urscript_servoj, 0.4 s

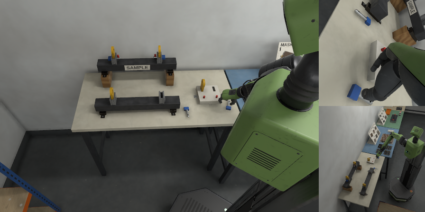R joints -50 60 85 -2 36, 222 -528 55, 3 -31 -95, 96 26 -6, 28, tips 15 17 124, 15 76 125, 6 43 74, -10 40 66. Torso joints 873. Base. Camera 133 389 1006, 33 -55 -77, -84 -54 2
servoj([-0.8644, 1.0393, 1.4913, -0.0318, 0.6292])
rq_move(180)
set_thumb([0.015, 0.017, 0.124])
set_index([0.015, 0.076, 0.125])
set_middle([0.006, 0.043, 0.074])
set_ring([-0.010, 0.040, 0.066])
set_torso([0.873])
set_base([0.000, 0.000, 0.0000])

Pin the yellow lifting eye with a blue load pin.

servoj([-0.8878, 1.0398, 1.4190, 0.0937, 0.5407])
set_base([0.000, 0.000, 0.0005])
